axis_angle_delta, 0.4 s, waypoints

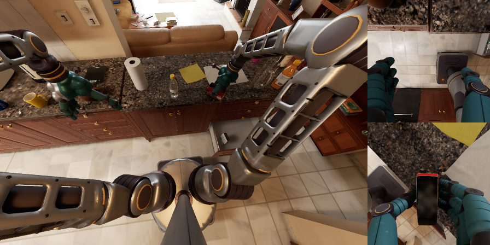R 665 -343 974, 14 16 -98, 75 -66 0, 59, tips 0 -48 231, 37 39 234, 0 39 234, -37 39 234. L 477 435 1138, 0 0 -100, 0 -100 0, 202, tips 0 120 232, 37 -117 234, 0 -117 234, -37 -117 234. Camera 39 -8 1715, 45 -6 -89, -12 -99 0

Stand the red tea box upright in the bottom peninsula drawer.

right position: -7.4 -2.2 2.8; rotation: -0.07 0.11 -0.99 2.8; gripper: 4.4; thumb: 0.0 2.1 -0.5; index: 0.0 -1.3 -0.3; middle: 0.0 -1.0 -0.3; ring: 0.0 -1.1 -0.3
left position: -0.1 0.0 0.0; rotation: 0.05 -0.99 0.09 0.1
